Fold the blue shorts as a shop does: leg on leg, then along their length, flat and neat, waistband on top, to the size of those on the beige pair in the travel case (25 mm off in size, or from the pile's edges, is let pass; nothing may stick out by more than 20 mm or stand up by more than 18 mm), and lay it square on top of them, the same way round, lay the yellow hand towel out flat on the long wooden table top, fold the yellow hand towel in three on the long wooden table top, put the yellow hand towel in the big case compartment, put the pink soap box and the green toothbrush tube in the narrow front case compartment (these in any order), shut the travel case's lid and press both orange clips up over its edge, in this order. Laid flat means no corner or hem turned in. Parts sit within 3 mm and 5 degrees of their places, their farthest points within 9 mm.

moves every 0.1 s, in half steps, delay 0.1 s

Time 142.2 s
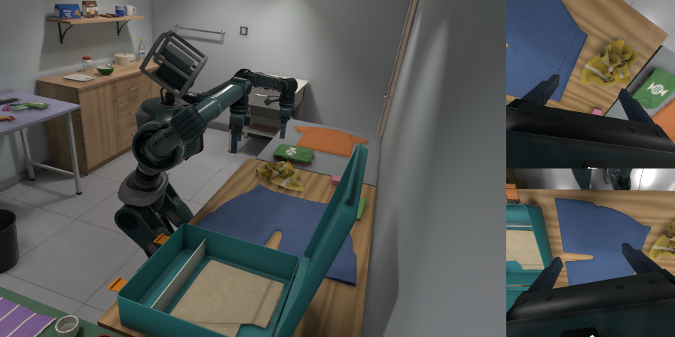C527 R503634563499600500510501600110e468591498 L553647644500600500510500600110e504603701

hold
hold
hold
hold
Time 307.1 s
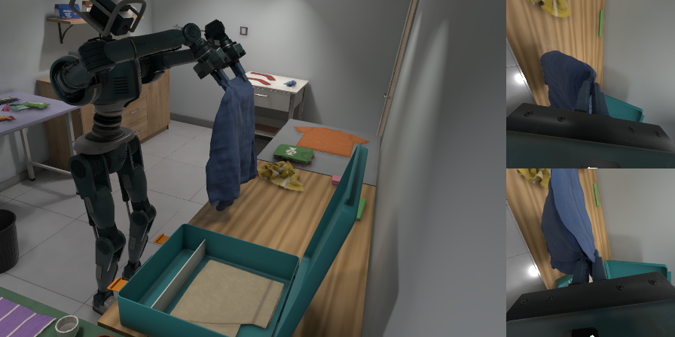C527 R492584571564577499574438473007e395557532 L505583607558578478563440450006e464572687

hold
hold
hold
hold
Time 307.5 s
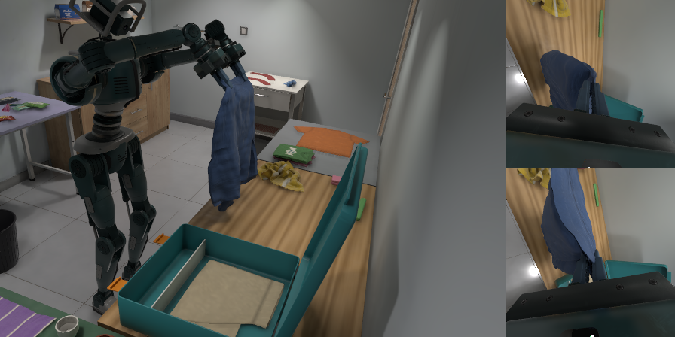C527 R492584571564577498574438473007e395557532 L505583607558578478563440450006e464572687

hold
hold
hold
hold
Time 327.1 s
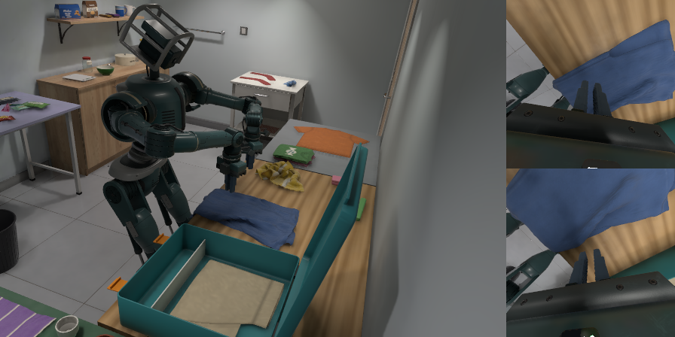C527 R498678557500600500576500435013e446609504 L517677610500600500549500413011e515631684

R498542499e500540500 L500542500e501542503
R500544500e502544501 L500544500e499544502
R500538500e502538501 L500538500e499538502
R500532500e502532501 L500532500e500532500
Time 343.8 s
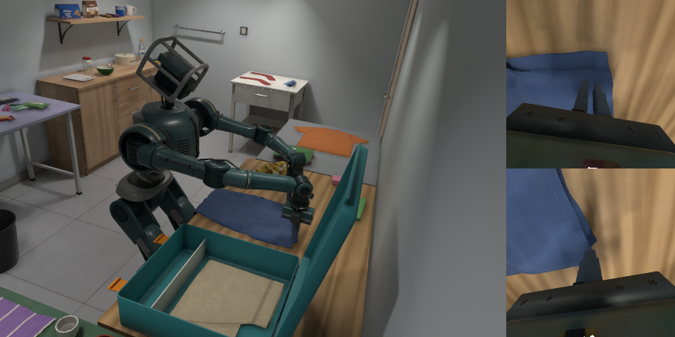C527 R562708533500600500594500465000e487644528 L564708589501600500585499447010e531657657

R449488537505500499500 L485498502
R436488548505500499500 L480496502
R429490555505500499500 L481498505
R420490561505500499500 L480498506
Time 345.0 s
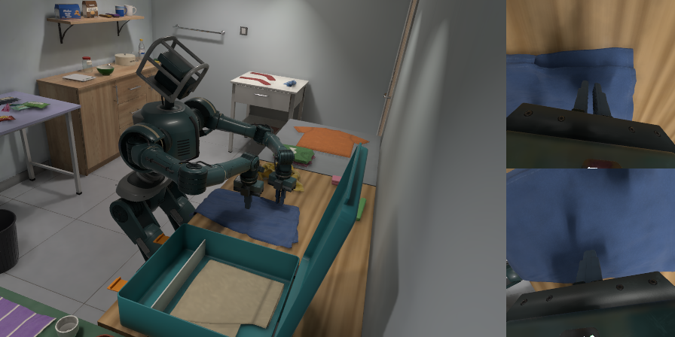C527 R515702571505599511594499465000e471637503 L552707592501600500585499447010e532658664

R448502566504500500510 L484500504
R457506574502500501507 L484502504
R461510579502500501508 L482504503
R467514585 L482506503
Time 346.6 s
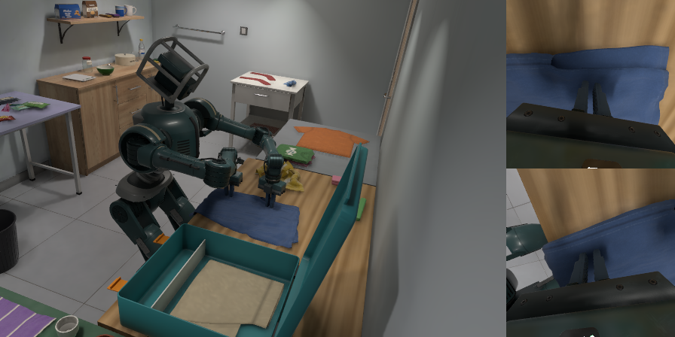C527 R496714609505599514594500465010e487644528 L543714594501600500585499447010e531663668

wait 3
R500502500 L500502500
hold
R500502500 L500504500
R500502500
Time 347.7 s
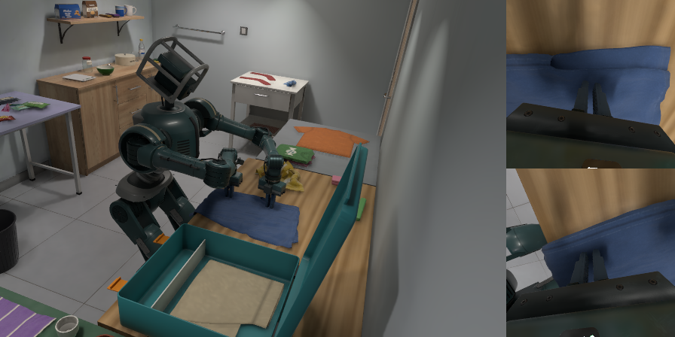C527 R496715609505599513594500465010e488644529 L543715594501600499585499447010e530663668

R503502511 L503502511
R504502509 L504502512
R504500509 L504502512
R504500509 L504502512
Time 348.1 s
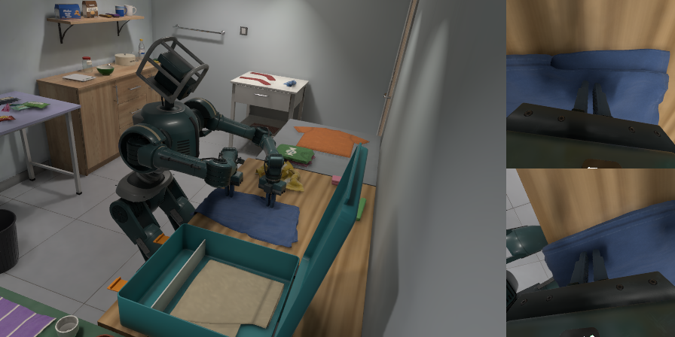C527 R497715611505599513594500465010e488645531 L543715596500600499585499447010e530663670

R503502511 L504502512
R504502509 L504502512
R504500509 L504502512
R504500509 L504502512
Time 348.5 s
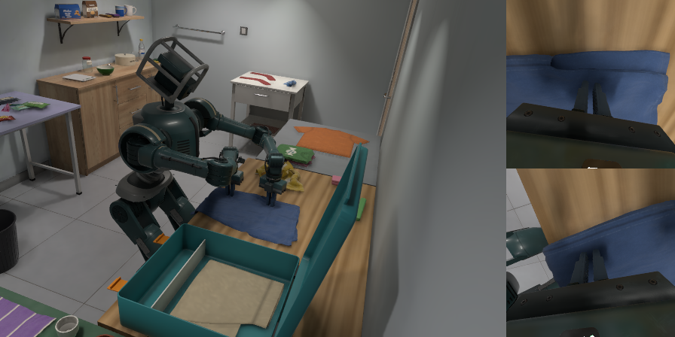C527 R497715613505599513594500465010e489645532 L544715598500600499585499447010e530663672

R504502509 L504502512
R502502508 L504502512
R501500510 L504502512
R502500508 L504502509
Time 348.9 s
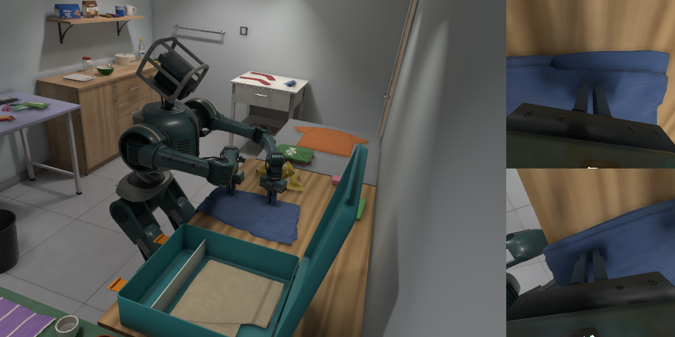C527 R498715615505599513594500465010e490645534 L544715600500600499585499447010e530663674

hold
R502502501
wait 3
R500494500500500500505 L507496500503500499505
R498488499500500500513 L514488497503500499513
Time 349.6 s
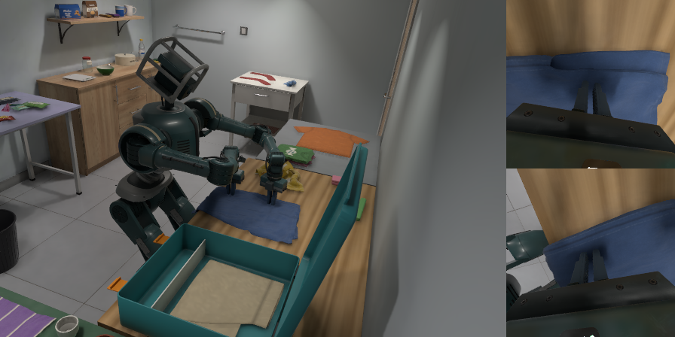C527 R498715616505599513594500465010e490645535 L545715601500600499585499447010e530663675

R498484499 L524482491
R497486498498498499506 L532482487500500500508
R498492496 L539488482
R496498495500500500505 L543496479500500500505
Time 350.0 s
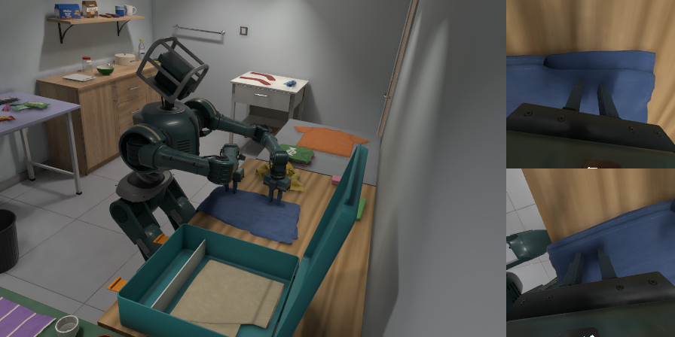C527 R498712615505599513594500465029e490644535 L549712600500600500585500447029e531661672

L541502483
R497504498 L534506486
R498510499 L522512490
R500516500 L513518494
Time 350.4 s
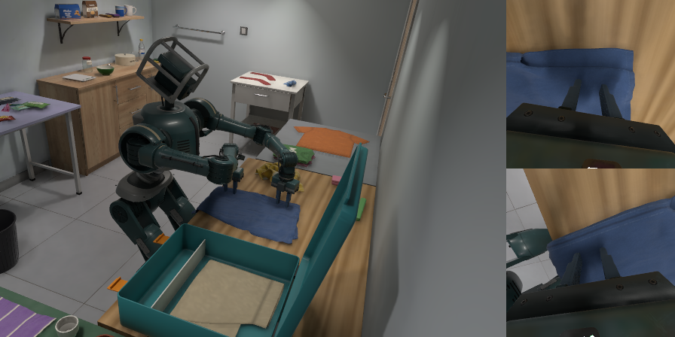C527 R497712615505599513594500465034e490643534 L557712596500600501585501447034e531660666

R502512501 L507514497
L503506499
hold
hold
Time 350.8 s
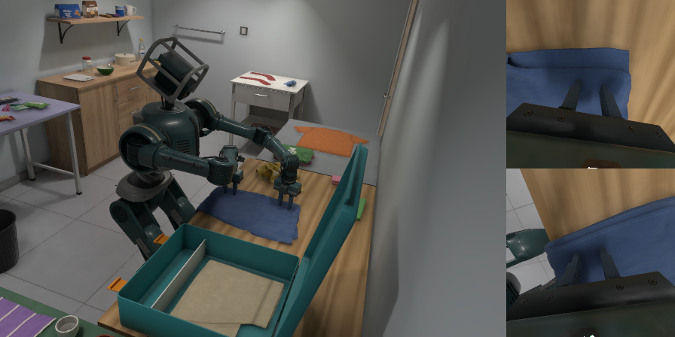C527 R497714615505599513594500465034e490645534 L559714595500600500585500447034e531661665

R500502500 L500502500
R500504500 L500504500
R500506500 L500506500
R499506502 L500508500
R499506502 L500508500
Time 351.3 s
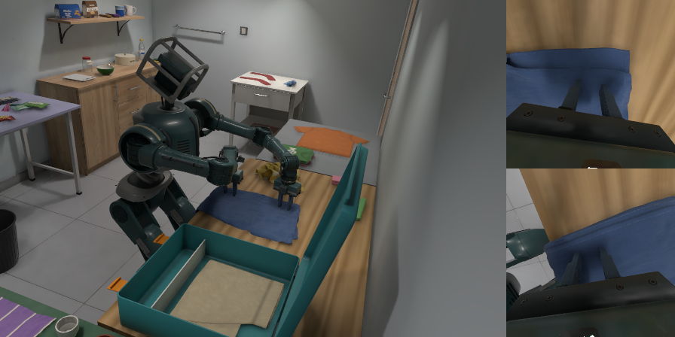C527 R497715615505599513594500465034e490645534 L559715595500600500585500447034e531661665

R500506500
R500506500499500502494 L500508500500500500494
hold
hold
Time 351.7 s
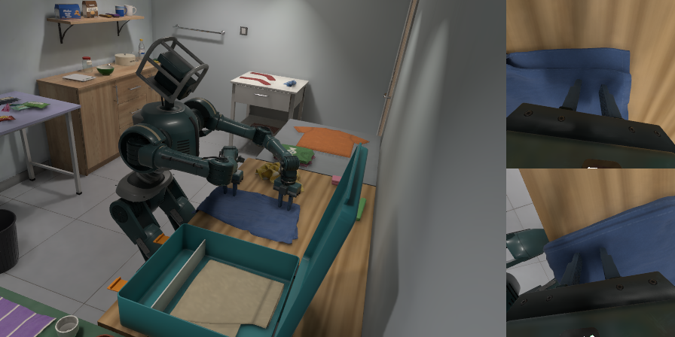C527 R497715615505599513594500465034e490645535 L559715595500600500585500447029e531661665

hold
R500506500500500500495 L502508501500500500494
L502506501
hold
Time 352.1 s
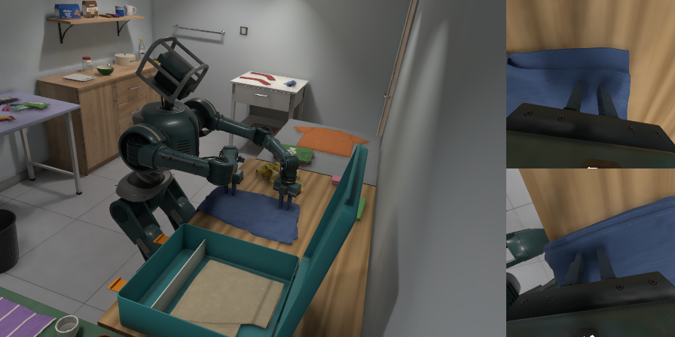C527 R497715615505599513594500465024e490645535 L559715595500600500584500447024e531661665

hold
R500506500500500500494 L502508501500500500494
hold
hold
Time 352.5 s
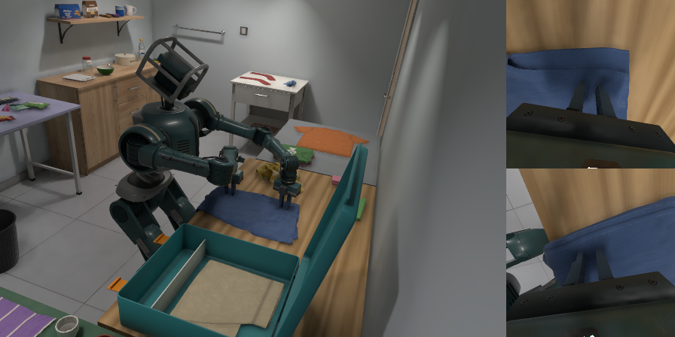C527 R497715615505599513594500465021e490645535 L559715595500600500584500446020e531661665

L502506501
R501506498500500500494 L502506501500500500494
hold
hold
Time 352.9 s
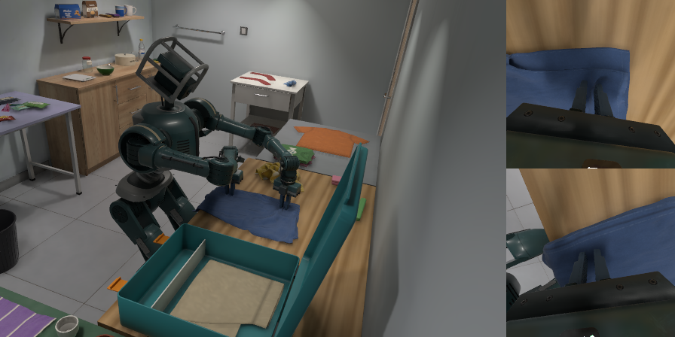C527 R497715615505599513594500465014e490645535 L559715595500600500584500446014e531661665

hold
R501506498500500500496 L502508501500500500495
hold
R500506500500500500497
hold
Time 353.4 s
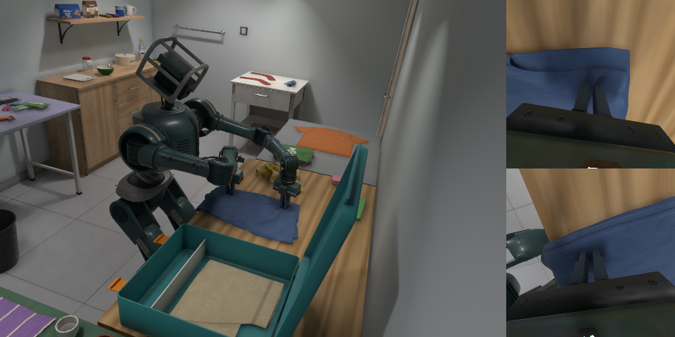C527 R497715615505599513594500465007e490645535 L559715595500600500584500446010e531661665

R501506498499500502497 L504508500500500500497
hold
R500506500500500500507 L502506501
R500506500
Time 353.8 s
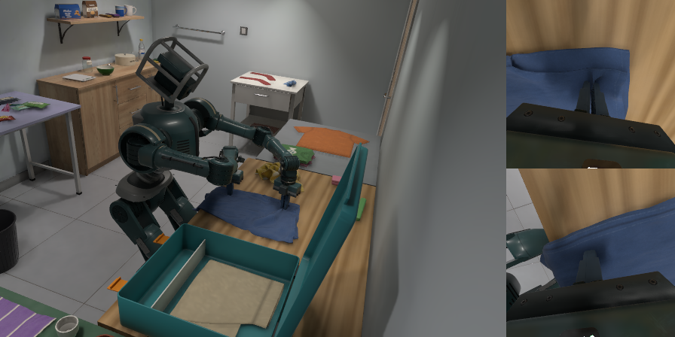C527 R497715615505599513594500465000e490645535 L559715595500600500584500446005e531661665

L502508501501498498503
R500500500 L500500500500500500500
hold
L502502501
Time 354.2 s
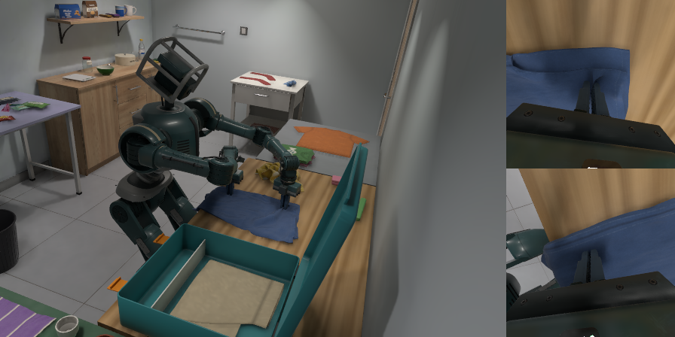C527 R497715615505599513594500465004e490645535 L559714595500600500584500446006e531661665

R500502500
hold
L500502500500500500497
hold
R500500500500500500495
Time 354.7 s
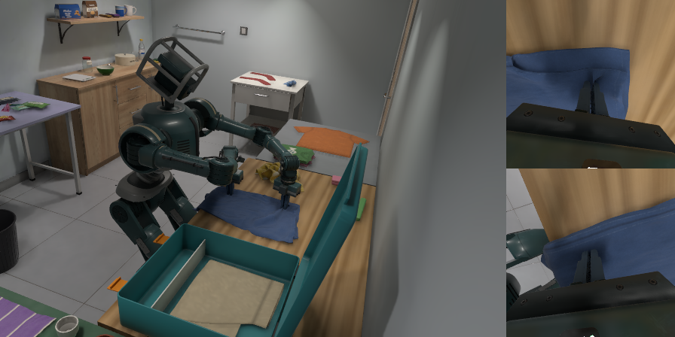C527 R497715615505599513594500465004e490645535 L559715595500600500584501446002e531661665

R502496501 L503496502
R502490504 L502490504
R504484505 L502482508
R505478508 L501478510
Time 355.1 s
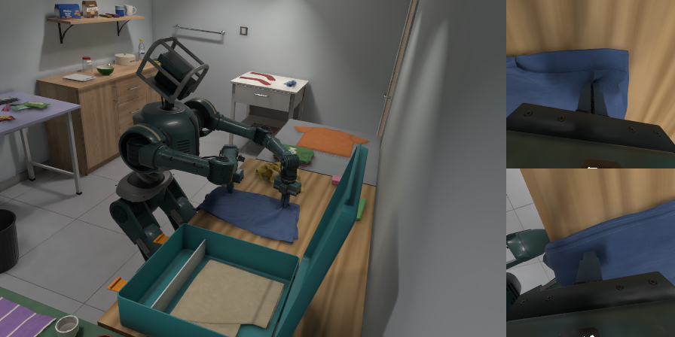C527 R497714615505599513594500465000e490645535 L559713596499600500584501446002e531661665

R505476508 L502474508500498500500
R505478508502500501500 L502476508
R504482505 L502482508
R503488502 L501488505
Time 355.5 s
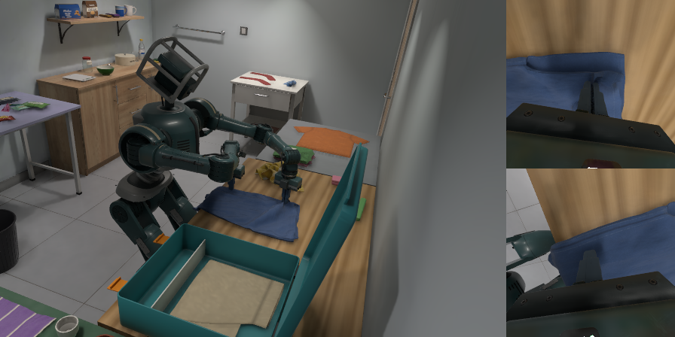C527 R498709617505599513594500465000e490642536 L559708598500600500584501447002e532659667

R502494501
L500498500
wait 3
R499504497500500500516
R497510493500500500540
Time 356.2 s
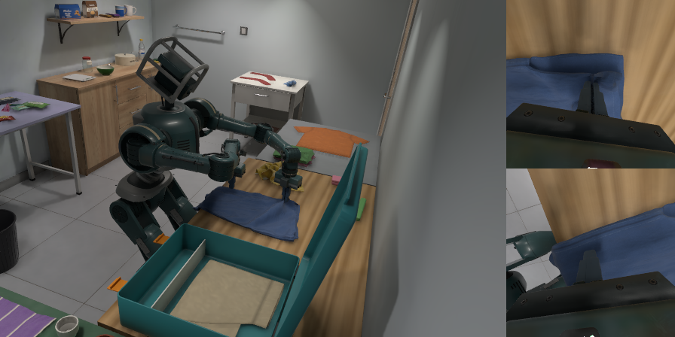C527 R499708617505599513594500465000e490642536 L559707598499600500584501446002e532658668

R495516492500500500540
R495520492500500500539
R495522492
R495522492
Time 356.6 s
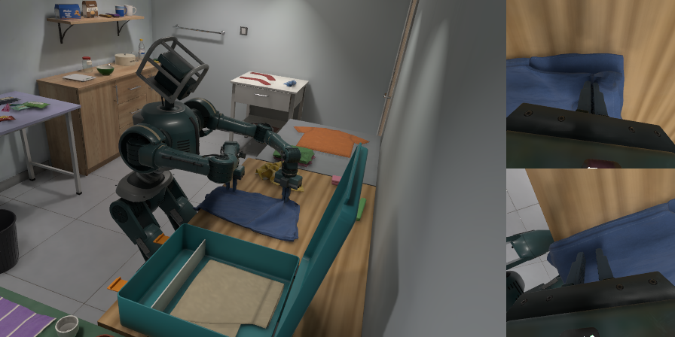C527 R498711616505599513594500465025e490643535 L559707598499600500584501446002e532658668

R496518495
R498514496
hold
R500502500
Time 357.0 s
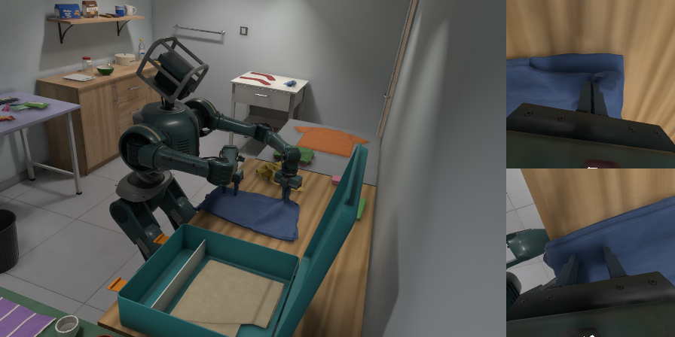C527 R497715615505599513594500465046e489645534 L559707598499600500584501446002e532658668

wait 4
R500502500
R500504500
R500506500
R500508500
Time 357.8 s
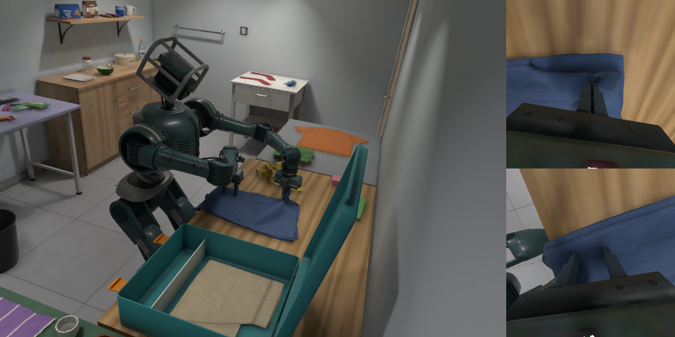C527 R497715615505599513594500465047e489645534 L559707598499600500584501446002e532658668

R500508500
hold
hold
R500506500500500500493
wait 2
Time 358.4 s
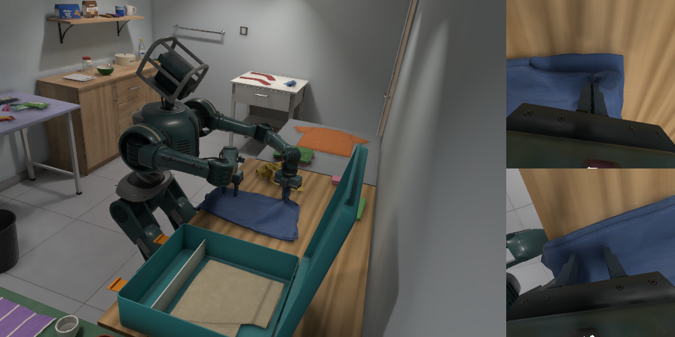C527 R497715615505599513594500465046e489646534 L559707598499600500584501446002e532658668

hold
R498506499500500500496
hold
R500508500500500500497
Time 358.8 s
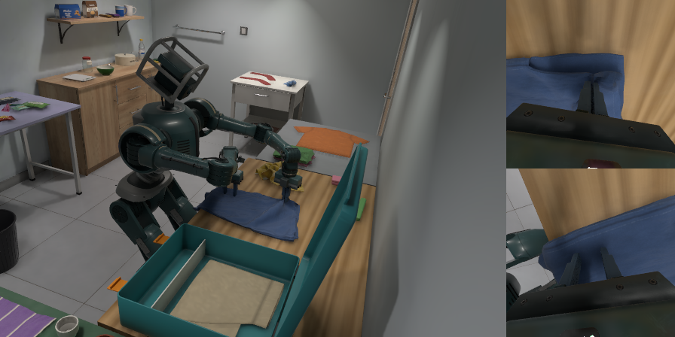C527 R497715615505599513594500465037e489646534 L559707598499600500584501446002e532658668

hold
R500506500500500500496
hold
R500506500500500500492
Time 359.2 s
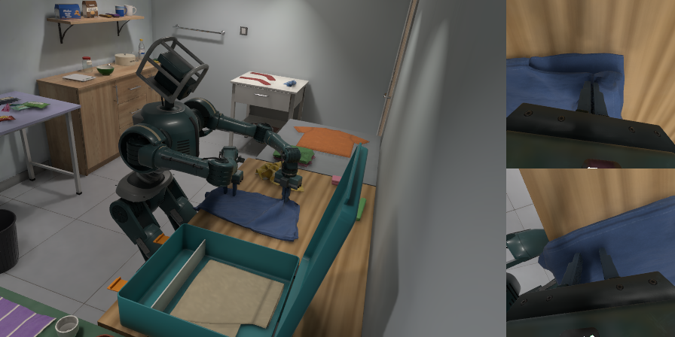C527 R497715615505599514594500465032e489646534 L559707598499600500584501446002e532658668

hold
R500506500500500500495
hold
R498508499499500502493
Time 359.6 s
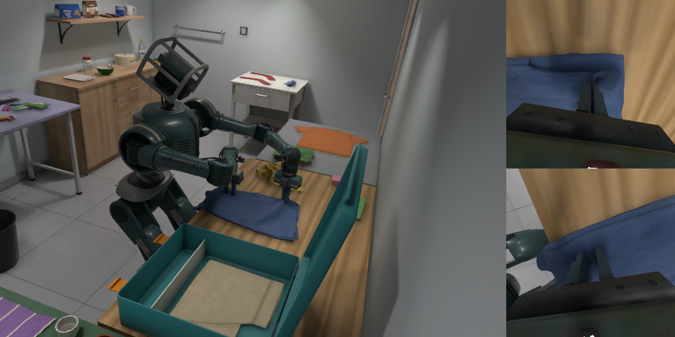C527 R497715615505599514594500465021e489646534 L559707598499600500584501446002e532658668

hold
R497506501500500500494
R497506501500500500500
R496506500499500502496
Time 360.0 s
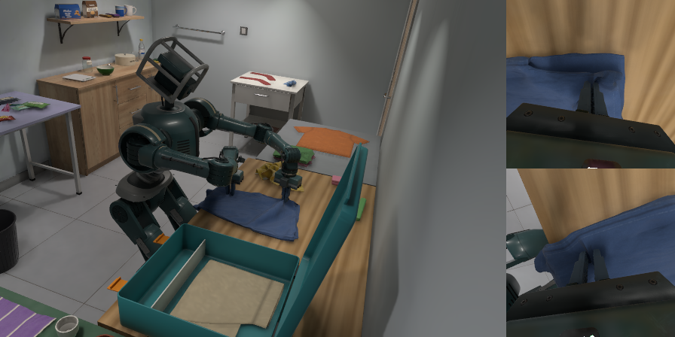C527 R498715615506599513594499465012e490646534 L559707598499600500584501446002e532658668

hold
R495508501
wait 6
R495506501
hold
hold
hold
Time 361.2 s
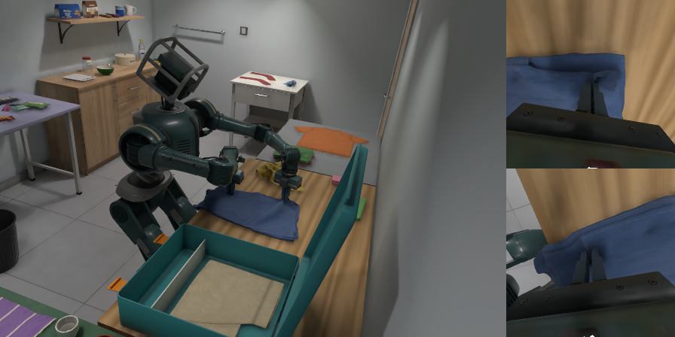C527 R498715615506599513593499465007e490645535 L559707598499600501584501446002e532658668

R495508501
hold
hold
hold
hold
R495506501
hold
hold
hold
R495508501
hold
hold
hold
hold
R495506501
hold
hold
hold
R495508501
hold
hold
hold
hold
R495506501
hold
hold
R495508501
hold
hold
hold
hold
R495506501
hold
hold
R495508501
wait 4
R495506501
hold
hold
R495508501
hold
hold
R495502501
R496498502
R499490506
R499482509503498502500
R499478509
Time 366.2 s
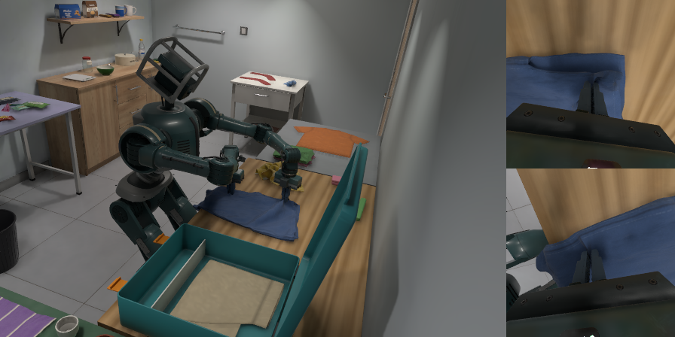C527 R498714615506599513594499465006e490645535 L559707598499600501584501446002e532658668

R500478507
R500482507501500503500
R499486506
R498492503
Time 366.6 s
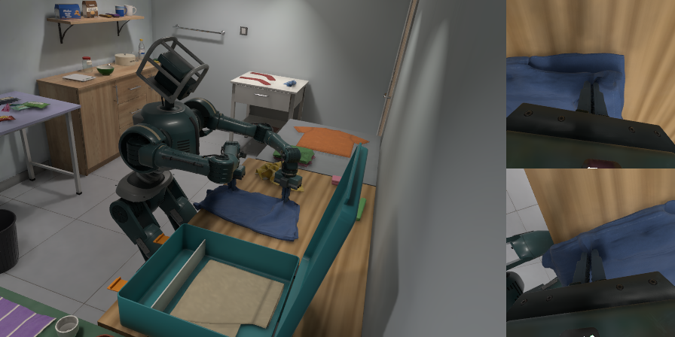C527 R499710616505599514594500465006e490643535 L559707598499600500584501446002e532658668

hold
hold
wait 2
R500498504 L504500505
R501498510 L504500512
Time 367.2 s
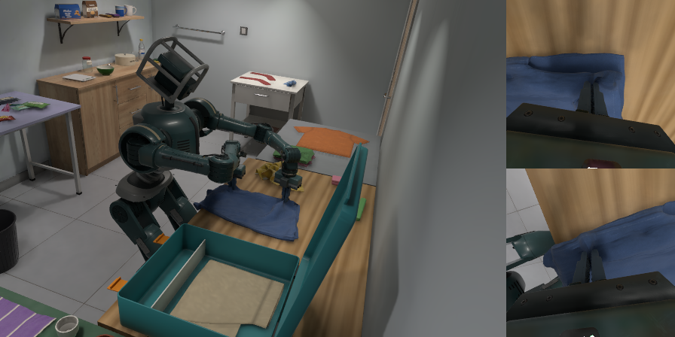C527 R499709617505599514594500465006e490643535 L559707598499600500584501446002e532658668

R503498514499500502495 L503500518
R502498515 L504500521
R502500515502500501500 L506502520
R502504515 L507504516
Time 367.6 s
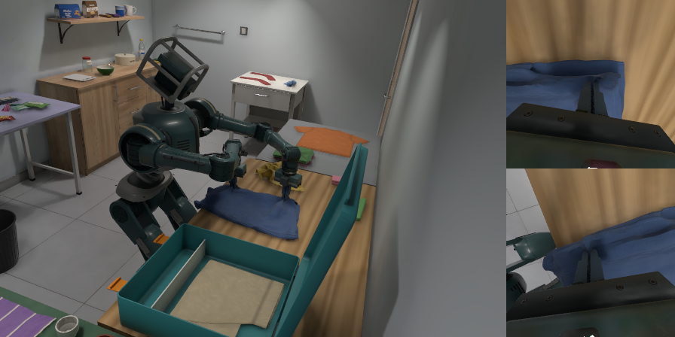C527 R500709619504599513594501465003e491643538 L559707602499600500584501446002e532658671

R502512513 L506512513
R500518512 L506518513
R499520509 L504520509
R499516506 L504516505
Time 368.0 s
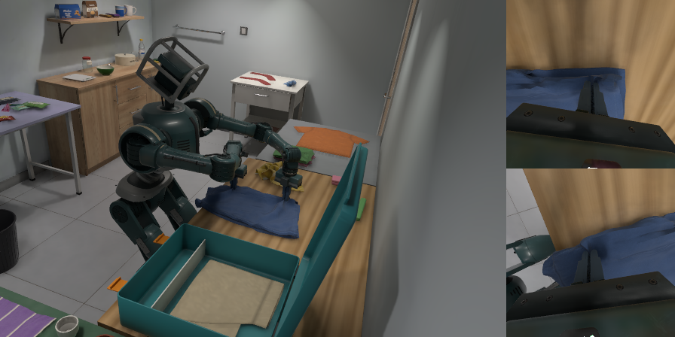C527 R501711621504599514594501465003e491644540 L560710604499600500584501446002e531659673

R497510505 L503510502
hold
hold
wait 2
R497504501 L503506499
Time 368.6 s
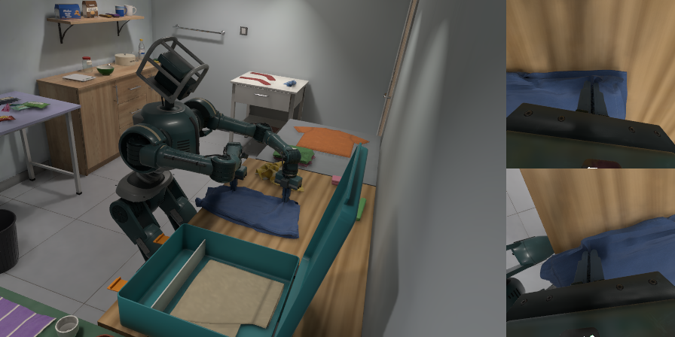C527 R501713622505599514594501465003e491645541 L560712605499600500584501446002e531660674

R495508501 L503510499
R493512500 L503512499
R493510500 L503512499
hold
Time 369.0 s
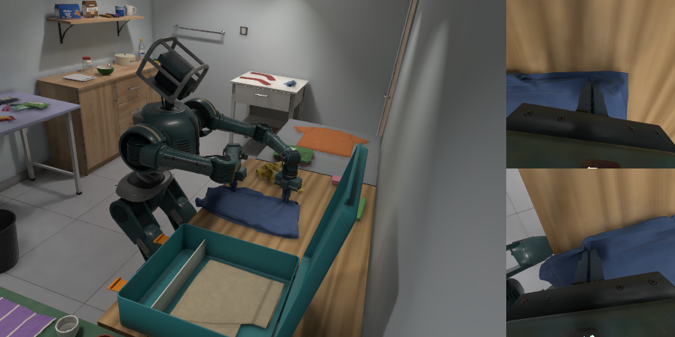C527 R500715622505599514594500465003e491646541 L560713605499600500584501446002e531660673

R495504501
hold
hold
hold
L503502499
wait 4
R495502501499498502510 L503504499499500497510
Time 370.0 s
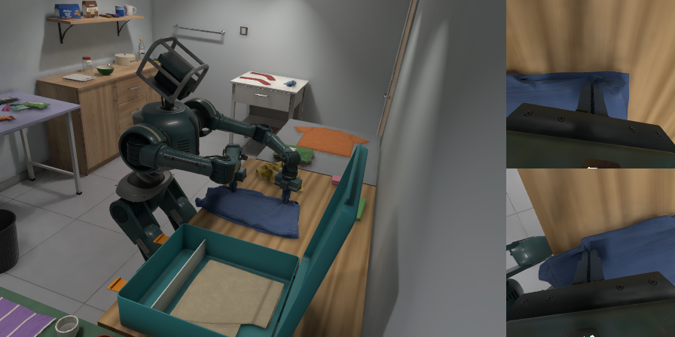C527 R500715622505599514594500465003e491646541 L560714605499600500584501446002e531661673

R495502501499498502506 L503502499499500497506
L503502499
R500502500
hold
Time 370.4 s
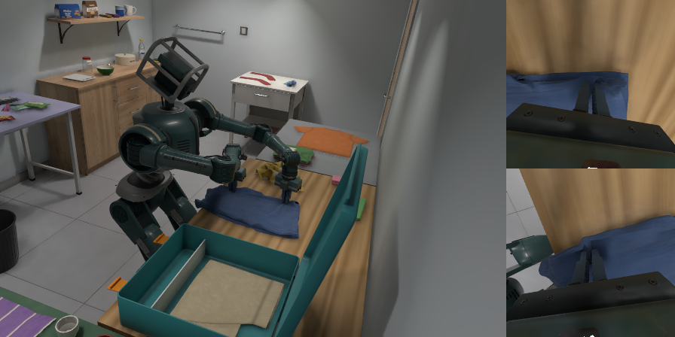C527 R500715622504599513594501466008e491646541 L561714604500600500584500446008e531661673

hold
hold
hold
hold
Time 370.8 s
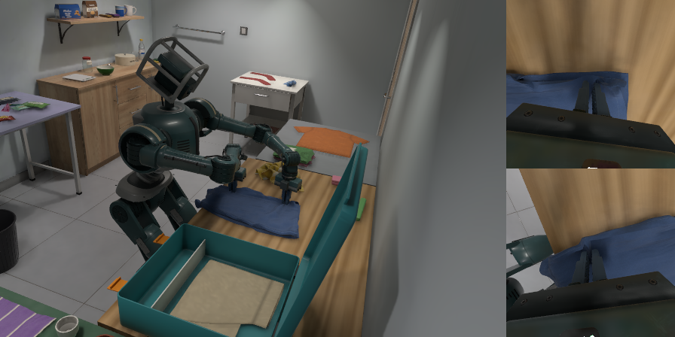C527 R500715622504599513594501466008e491646541 L561714604500600500584500446008e531661673

hold
hold
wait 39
R500502500502500501507 L500502500500500500507
hold
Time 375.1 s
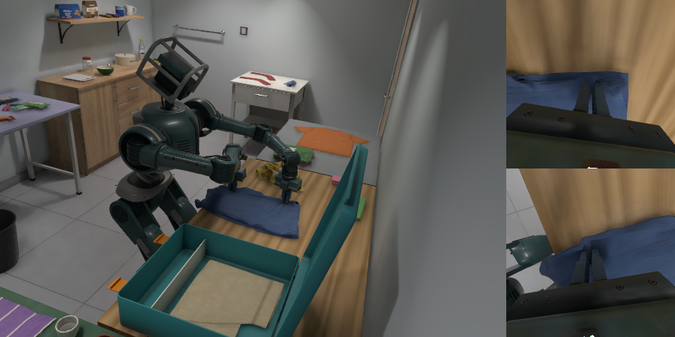C527 R500715622504599513594501466008e491646541 L561714604500600500584500446008e531661673

hold
hold
hold
hold
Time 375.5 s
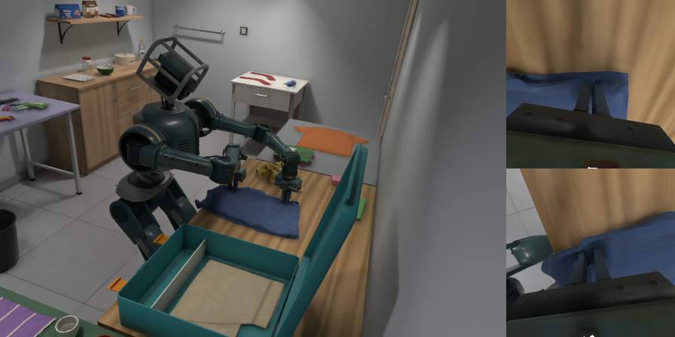C527 R500715622504599514594501466015e491647541 L561714604500600500584500446008e531661673

hold
L502500501
hold
R500502500
hold
hold
hold
hold
hold
hold
hold
hold
hold
hold
hold
hold
R500504500
hold
R500502500
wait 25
R500502500500500500507 L500500500500500500507
